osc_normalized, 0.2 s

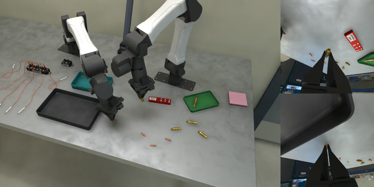R 399 135 16, 13 45 -88, -96 28 1, 5. L 286 217 77, 20 32 -93, -79 61 4, 11. Camera 861 480 763, -62 -29 -73, -42 91 0

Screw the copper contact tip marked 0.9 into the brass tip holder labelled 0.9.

[-0.043, -0.029, 0.136, 0.016, 0.028, -0.020, 0.96, 0.048, -0.037, 0.133, -0.138, 0.076, -0.484, 0.84]
